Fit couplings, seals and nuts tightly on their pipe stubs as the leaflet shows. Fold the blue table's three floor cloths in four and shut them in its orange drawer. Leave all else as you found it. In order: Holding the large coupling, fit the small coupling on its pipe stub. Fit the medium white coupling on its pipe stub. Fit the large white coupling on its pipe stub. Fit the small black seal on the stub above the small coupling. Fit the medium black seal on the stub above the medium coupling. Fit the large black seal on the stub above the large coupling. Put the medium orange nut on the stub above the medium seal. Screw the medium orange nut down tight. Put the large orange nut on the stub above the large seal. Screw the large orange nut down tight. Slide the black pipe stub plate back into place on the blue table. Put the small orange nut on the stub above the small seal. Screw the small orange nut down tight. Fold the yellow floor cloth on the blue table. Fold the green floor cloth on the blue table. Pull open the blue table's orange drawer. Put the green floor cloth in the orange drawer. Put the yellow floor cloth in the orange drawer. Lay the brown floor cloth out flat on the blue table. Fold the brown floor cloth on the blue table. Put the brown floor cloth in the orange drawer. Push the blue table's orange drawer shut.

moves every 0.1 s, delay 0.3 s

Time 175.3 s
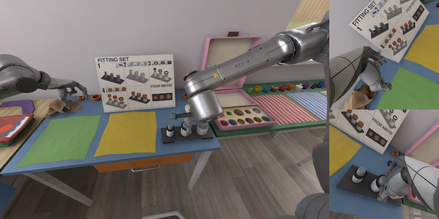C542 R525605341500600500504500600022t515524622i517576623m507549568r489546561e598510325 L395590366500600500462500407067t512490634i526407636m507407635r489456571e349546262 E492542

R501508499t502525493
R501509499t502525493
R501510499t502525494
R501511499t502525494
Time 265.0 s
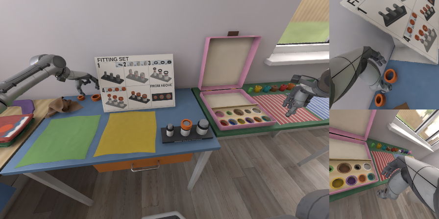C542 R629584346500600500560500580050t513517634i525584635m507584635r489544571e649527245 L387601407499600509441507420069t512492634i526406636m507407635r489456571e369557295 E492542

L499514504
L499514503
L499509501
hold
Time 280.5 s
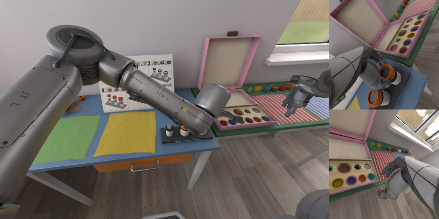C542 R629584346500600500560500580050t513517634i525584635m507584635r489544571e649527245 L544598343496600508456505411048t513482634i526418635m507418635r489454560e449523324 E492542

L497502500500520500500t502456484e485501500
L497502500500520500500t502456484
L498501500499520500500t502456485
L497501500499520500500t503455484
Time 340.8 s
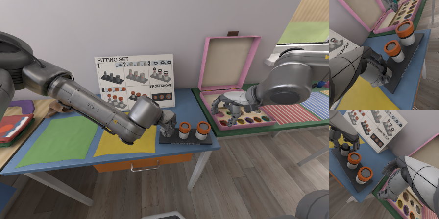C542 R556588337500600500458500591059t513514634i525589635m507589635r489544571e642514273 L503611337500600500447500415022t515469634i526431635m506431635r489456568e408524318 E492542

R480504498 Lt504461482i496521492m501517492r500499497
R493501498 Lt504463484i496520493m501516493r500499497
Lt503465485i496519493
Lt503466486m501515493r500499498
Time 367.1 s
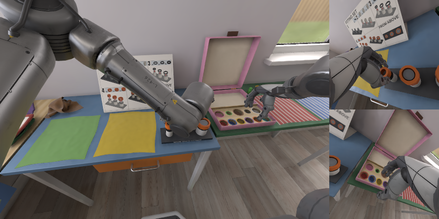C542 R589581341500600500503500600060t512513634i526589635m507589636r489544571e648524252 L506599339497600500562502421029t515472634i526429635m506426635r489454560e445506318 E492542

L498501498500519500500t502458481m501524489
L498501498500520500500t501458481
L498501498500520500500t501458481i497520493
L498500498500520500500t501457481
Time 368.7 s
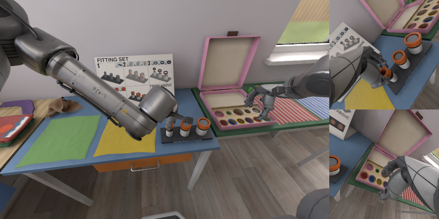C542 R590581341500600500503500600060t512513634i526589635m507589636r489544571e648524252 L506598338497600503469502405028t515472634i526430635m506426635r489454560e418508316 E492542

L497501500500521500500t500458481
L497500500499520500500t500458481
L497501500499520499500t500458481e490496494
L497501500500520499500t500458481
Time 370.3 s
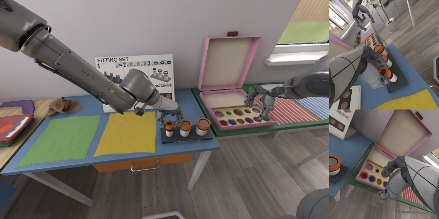C542 R590581341500600500503500600060t512513634i526589635m507589636r489544571e648524252 L505599337502600502400502492028t515472633i525429635m506426635r489454560e420491307 E492542

L498500503500520500500t499458482e519504505
L498500503500519500500t498458482e509510508
L498501502500512500500t498458481
Lt498458482
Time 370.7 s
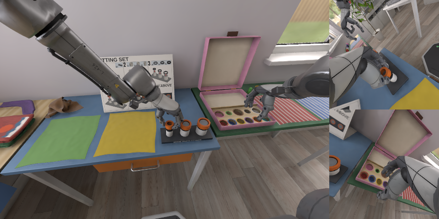C542 R590581341500600500503500600060t512513634i526589635m507589636r489544571e648524252 L504599338502600502402502521028t515472633i525429635m506426635r489454560e434486306 E492542

Lt498458482
Lt498458482
Lt498468488i498516494m501519492
L499500502500500502500t498489497i499506498m501507498e504502502
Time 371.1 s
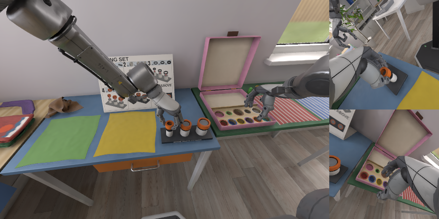C542 R590581341500600500503500600060t512513634i526589635m507589636r489544571e648524252 L504599338503600501407502538028t515472633i525429635m506426635r489454560e435488308 E492542

L499500501499500503500t500501500i499500500m499500500e507502502
Li499500500m499500500e506502502
L499500501500496501500i499500500m499500500
L500500501500478500500t500500499i500499500m499500500e480501499
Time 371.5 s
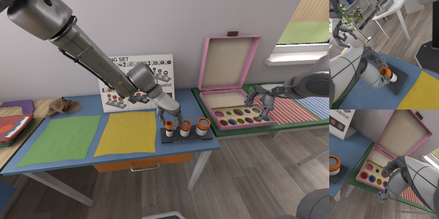C542 R590581341500600500503500600060t512513634i526589635m507589636r489544571e648524252 L504599338502600501407501538030t515473633i526429635m507425635r489454560e436488308 E492542

L501499500500459500500t500502500i500498500m499498500
L500499499501449500500t499505500i500495500m500495500r500501503
L499499498501447500500i500494500m501496500r500501506
L498498498501446500500t500502501i500496500m501499500r500501506e444549513
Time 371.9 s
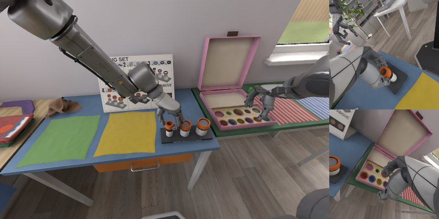C542 R590582341500600500503500600060t512513634i526589635m507589636r489544571e648524252 L504599338500600500403500526034t514475633i526426635m506424636r489454560e434488307 E492542

L498497500501446500500t500499501i500499500r500501506
L500497500501446500500r500501505
L502498499501446500500r500501504e526508514
L502498499501446500500r500501502
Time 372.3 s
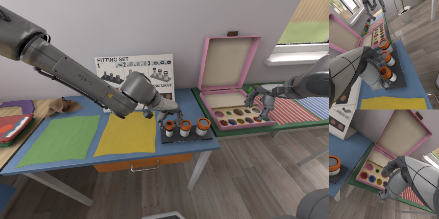C542 R590581341500600500503500600060t512513634i526589635m507589636r489544571e648524252 L505599338499600499412499453044t514480634i526420635m506420636r489455565e411499310 E492542

L501498500502447501500e555489508
L500499500501447501500
L500498500501446501500e559490502
L500498500501446502500
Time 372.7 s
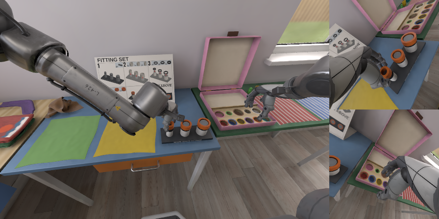C542 R590582341500600500503500600060t512513634i526589635m507589636r489544571e648524252 L505599338501600498470499405042t514478634i526420635m506420636r489456571e418505315 E492542

L500498499501450502500
L500498498500468502500
L500499499500487501500
hold
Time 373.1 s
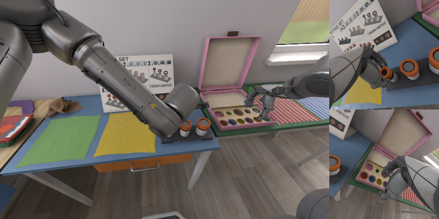C542 R590582341500600500503500600060t512513634i526589635m507589636r489544571e648524252 L505599339501600499545499411042t514478634i526420635m506420636r489457571e440501316 E492542

Lt500498500i500501500m500502500
Lt501494500i500505500m500506500
Lt501491500i500508500m500509500
Lt501496500i500510500m500510500
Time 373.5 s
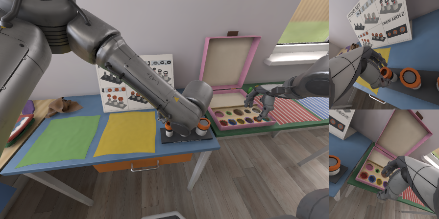C542 R589582341500600500503500600060t512513634i526589635m507589636r489544571e648524252 L505599339500600500568500427042t514478634i526420635m506420636r489457571e447502316 E492542

L499499499i500501500m500502499
Lt502480495i499506498m500509496r500500499
Lt504463486i498513495m500516492r500500497
Lt506453479i497520493m499522490r500500497
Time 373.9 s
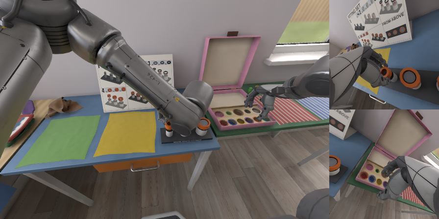C542 R590582341500600500503500600060t512513634i526589635m507589636r489544571e648524252 L505599339500600500568500427033t514475635i526427636m506426637r489457571e447502316 E492542

Lt506455480r500500497
Lt506455479i497521492m499524489r500500497
Lt506455479r500500497
Lt505455479r500499497
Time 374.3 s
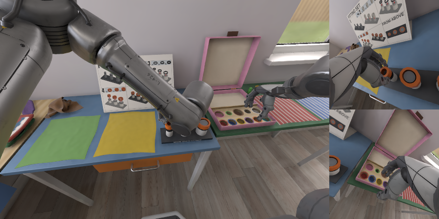C542 R590582341500600500503500600060t512513634i526589635m507589636r489544571e648524252 L505599338500600500568500427030t515472634i526427635m506426636r489457568e447502316 E492542

L499499500500503500500t505455480i497521493r500499497
L499499500500519500500t505455480r500499497e487497499
L498500499500537500500t505455479r500499497
L498500499501547500500t505455479
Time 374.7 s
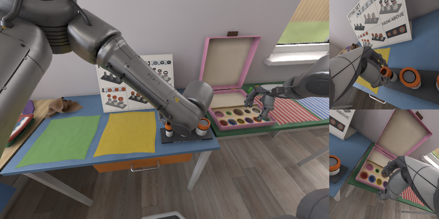C542 R589582341500600500503500600060t512513634i526589635m507589636r489544571e648524252 L505599338500600500568500427029t515472634i526428635m505426635r489456565e447502316 E492542

L498500499500549499500t505455479r500499499e451507501
L498500499500548499500t505455479m501523490r500499499
L498500499500549499500t505455479e449510496
L497500499500549499500t505455479
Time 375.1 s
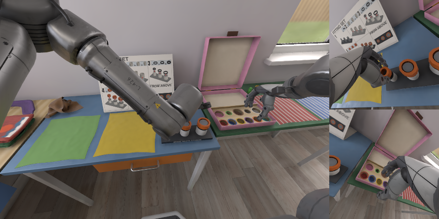C542 R589581341500600500503500600060t512513634i526589635m507589636r489544571e648524252 L505599339499600500531500405029t515472634i526428635m504427635r489455561e437501316 E492542

L497500499500549499500t505455479
L497500499500549499500t505455479e466503490
L497500499500549499500t504455479
L498500499500549499500t504455479
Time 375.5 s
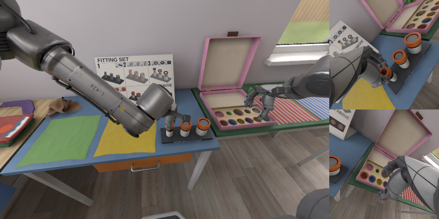C542 R590582341500600500503500600060t512513634i526589635m507589636r489544571e648524252 L505599338499600500463499407029t515472634i526428635m505426635r489454560e417505315 E492542

L498501499500549499500t504456479
L499500499500548499500t504456479e565450486
L499500500500548499500t504456479
L499499500500548500500t504455480e563486500
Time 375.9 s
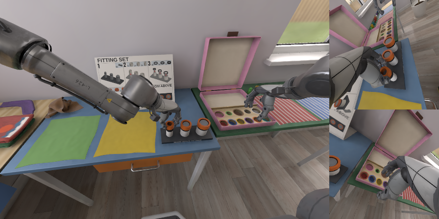C542 R590582341500600500503500600060t512513634i526589635m507589636r489544571e648524252 L505599338499600500411499454029t515472634i526428635m505426635r489454560e410501310 E492542

L498499500500545501500t504455480e538507510
L497500499499529501500t504455480
L498500499499512501500t504455480
Lt504455479
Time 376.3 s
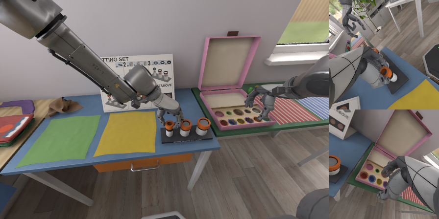C542 R590581341500600500503500600060t512513634i526589635m507589636r489544571e648524252 L505599338501600501402501521029t515473634i526428635m505427635r489454560e434487307 E492542

Lt504455479
Lt504455479
Lt504455479
Lt501476493i498511497m501512496
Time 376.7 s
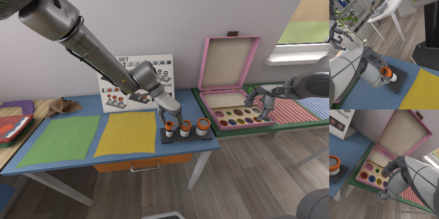C542 R590582341500600500503500600060t512513634i526589635m507589636r489544571e648524252 L504599338500600500411500545029t515472634i526428635m505427636r489454560e438489309 E492542

Lt500501500i500501500m500501500
Li500499500m499500500
Lm499500500
Lt500499500i500499500m500500499
Lt500500499m501499500
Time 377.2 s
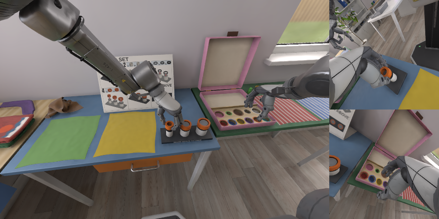C542 R590582341500600500503500600060t512513634i526589635m507589636r489544571e648524252 L504599338500600500411500545032t514474634i526427635m505425636r489454560e438489309 E492542

Lt499504500i500496500m501496500r500500501
L499499499t499506500i500493500m501494500r500502505
Lt499504500m501495499r500501506
Lt500501500i499498500m501499499r500501506
Lt500499500i499502500m501502500r500501506
Lt500498500
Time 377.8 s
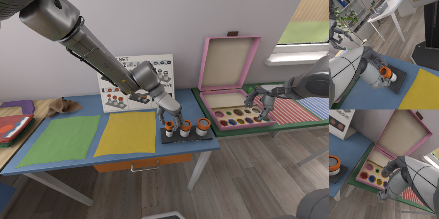C542 R590582341500600500503500600060t512513634i526589635m507589636r489544571e648524252 L504599338500600500411500545041t514478634i526422635m506420636r489455562e438489309 E492542

L499499499500488500500i500501500r500501503e484504501
L500499499500467500500
L500499499500451499500
L500498498501445499500
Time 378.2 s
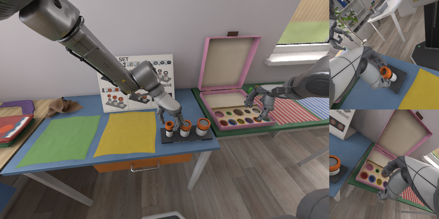C542 R590582341500600500503500600060t512513634i526589635m507589636r489544571e648524252 L504599338500600500411500545042t514479634i525421635m507420635r489456570e438489309 E492542

L499499498501445500500
L498499498500445501500e456540511
L498499499501444500500e482532513
L500498499502444500500
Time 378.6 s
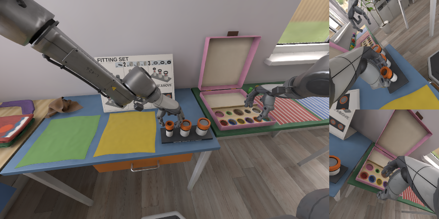C542 R590581341500600500503500600060t512513634i526589635m507589636r489544571e648524252 L505599338500600499401500487041t514478634i525421635m507420635r489457571e421491307 E492542

L502498499502445500500e533503513
L502499499501445500500
L501499500501445501500e558489506
L500499500501445501500
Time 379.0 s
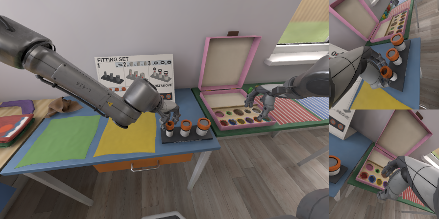C542 R590581341500600500503500600060t512513634i526589635m507589636r489544571e649524252 L505599338500600499440499420041t514478634i525421635m507420635r489457571e413503312 E492542

L500499500501445501500e561491500
L499499499500444502500
L500499498500456502500
L500499498500478502500
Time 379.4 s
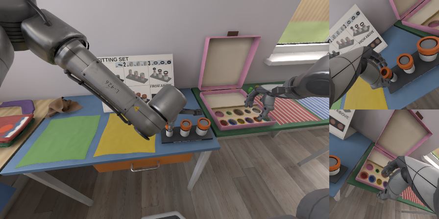C542 R590581341500600500503500600060t512513634i526589635m507589636r489544571e648524252 L505599339501600499515499401041t514478634i525421635m507420635r489457571e433500315 E492542

L499499499500494501500
hold
Lt500497500i500503500m500504500
Lt501494500i500507500m500507500
